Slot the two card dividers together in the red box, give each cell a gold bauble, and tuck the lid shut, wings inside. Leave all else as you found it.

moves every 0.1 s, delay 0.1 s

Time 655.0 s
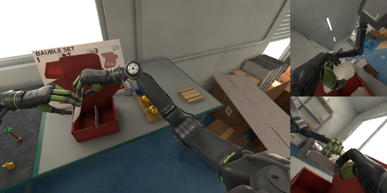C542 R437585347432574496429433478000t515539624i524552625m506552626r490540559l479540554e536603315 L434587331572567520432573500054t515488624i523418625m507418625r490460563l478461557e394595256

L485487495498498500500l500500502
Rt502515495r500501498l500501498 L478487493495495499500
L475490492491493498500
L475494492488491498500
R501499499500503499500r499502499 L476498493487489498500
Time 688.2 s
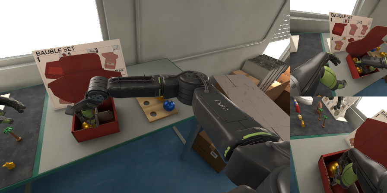C542 R436618339498599488414504551007t518530607i519560608m506544565r490542558l478541553e535566331 L391585323573568504529475408057t515489624i523417625m507417625r490460566l478461560e369573226

R502481500i499503500m500500506
R504469502t500501500m500499507r500499506l501498505
R509461504500502500500m500500506l501499504
R525470513501505500500r500499505l501499504
R540485522501509500500r500500502l500500502e535491503
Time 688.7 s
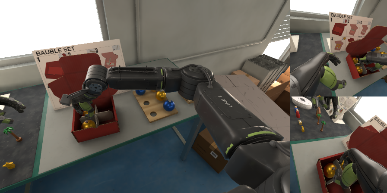C542 R438606340498599489414504552009t518530606i518564608m506543572r490540563l479539557e537560332 L391585323573568504529475408057t515489624i523417625m507417625r490460566l478461560e370573226

R547496526501511499500m500500501r500500502e540495501
R548499526502510499500l500500501e538496499 Le501503502
R548500526502510499500
R547499526501511499500
R547498527501511499500
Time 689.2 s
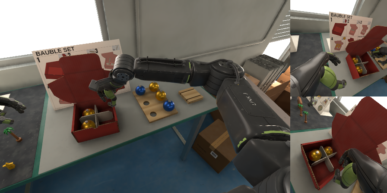C542 R461603353497600492425503567009t518530606i518565608m507543574r490540566l478539559e557558332 L391585323573568504529474408057t515489624i523417625m507417625r490460566l478461560e369573226

R547500527501511498500
R547500527502511498500e531497491
R547501528502511499500e529498490
R547501528502512499500e526499490
R546502529502513499500e523499490
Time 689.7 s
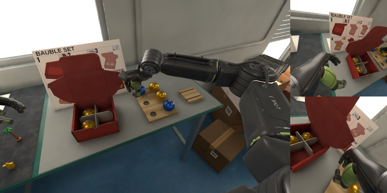C542 R487603368498600495441502581009t518530606i518565608m507543574r490540566l478539560e575557327 L391585323573568504529475408057t515489624i523417625m507417625r490460566l478461560e369573226

R545503529502513499500
R544502529502512499500
R544504529502512498500
R542505527502512498500
R531512518501508499500
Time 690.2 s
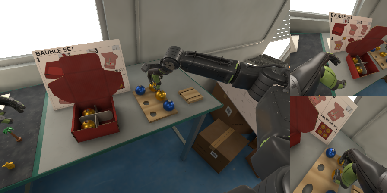C542 R511604385499600499462501592009t518530606i518565608m507543574r490540566l478539560e586558321 L391585323573569504529475408057t515489624i523417625m507417625r490460566l478461560e369573226

R518517509501503500500
R508512502
R503504500
hold
hold
